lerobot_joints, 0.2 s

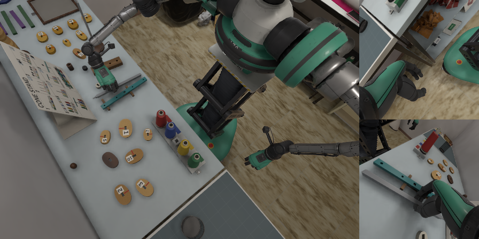R joints 54 49 -70 48 117 -73 -108, 476 -361 791, 0 1 -100, -1 100 1, 8, tips 15 34 124, 23 57 126, 6 57 125, -10 40 60, -21 39 54. L joints -36 93 -41 119 164 23 -87, 118 364 716, -33 8 -94, -91 24 33, 30, tips 15 -24 124, 24 -69 125, 7 -69 126, -10 -40 66, -22 -39 59. Torso joints 329. Base. Camera 617 266 1698, -31 -28 -91, -78 62 7
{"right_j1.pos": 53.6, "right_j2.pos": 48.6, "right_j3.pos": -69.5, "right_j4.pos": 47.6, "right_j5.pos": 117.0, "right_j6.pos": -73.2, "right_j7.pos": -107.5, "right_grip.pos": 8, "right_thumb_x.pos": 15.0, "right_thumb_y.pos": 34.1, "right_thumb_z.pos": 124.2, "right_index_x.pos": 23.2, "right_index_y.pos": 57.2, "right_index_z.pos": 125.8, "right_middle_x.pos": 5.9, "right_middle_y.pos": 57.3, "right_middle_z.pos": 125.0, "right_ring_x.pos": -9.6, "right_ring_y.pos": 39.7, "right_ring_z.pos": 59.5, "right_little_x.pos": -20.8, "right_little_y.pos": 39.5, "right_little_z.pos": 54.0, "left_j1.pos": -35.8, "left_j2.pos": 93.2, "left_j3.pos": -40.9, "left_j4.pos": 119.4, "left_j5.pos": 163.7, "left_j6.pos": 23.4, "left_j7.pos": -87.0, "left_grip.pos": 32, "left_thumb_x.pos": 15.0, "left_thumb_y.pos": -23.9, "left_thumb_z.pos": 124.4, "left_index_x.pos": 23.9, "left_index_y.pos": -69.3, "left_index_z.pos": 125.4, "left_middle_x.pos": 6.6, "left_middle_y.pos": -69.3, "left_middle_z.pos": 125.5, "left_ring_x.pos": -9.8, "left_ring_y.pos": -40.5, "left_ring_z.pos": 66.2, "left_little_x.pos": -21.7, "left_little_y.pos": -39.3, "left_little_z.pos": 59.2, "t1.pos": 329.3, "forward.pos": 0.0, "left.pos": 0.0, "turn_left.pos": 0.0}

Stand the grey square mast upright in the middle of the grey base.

{"right_j1.pos": 52.5, "right_j2.pos": 57.3, "right_j3.pos": -68.0, "right_j4.pos": 64.5, "right_j5.pos": 115.9, "right_j6.pos": -68.3, "right_j7.pos": -101.5, "right_grip.pos": 0, "right_thumb_x.pos": 17.0, "right_thumb_y.pos": 50.4, "right_thumb_z.pos": 118.8, "right_index_x.pos": 21.7, "right_index_y.pos": 48.3, "right_index_z.pos": 122.7, "right_middle_x.pos": 6.2, "right_middle_y.pos": 51.0, "right_middle_z.pos": 121.7, "right_ring_x.pos": -9.7, "right_ring_y.pos": 40.3, "right_ring_z.pos": 57.8, "right_little_x.pos": -20.7, "right_little_y.pos": 39.4, "right_little_z.pos": 52.4, "left_j1.pos": -35.8, "left_j2.pos": 93.2, "left_j3.pos": -41.0, "left_j4.pos": 119.4, "left_j5.pos": 163.5, "left_j6.pos": 23.4, "left_j7.pos": -86.9, "left_grip.pos": 32, "left_thumb_x.pos": 14.8, "left_thumb_y.pos": -24.0, "left_thumb_z.pos": 124.4, "left_index_x.pos": 23.9, "left_index_y.pos": -69.3, "left_index_z.pos": 125.4, "left_middle_x.pos": 6.6, "left_middle_y.pos": -69.4, "left_middle_z.pos": 125.5, "left_ring_x.pos": -9.8, "left_ring_y.pos": -40.5, "left_ring_z.pos": 65.9, "left_little_x.pos": -21.5, "left_little_y.pos": -39.3, "left_little_z.pos": 59.3, "t1.pos": 329.4, "forward.pos": 0.0, "left.pos": 0.1, "turn_left.pos": 0.0}
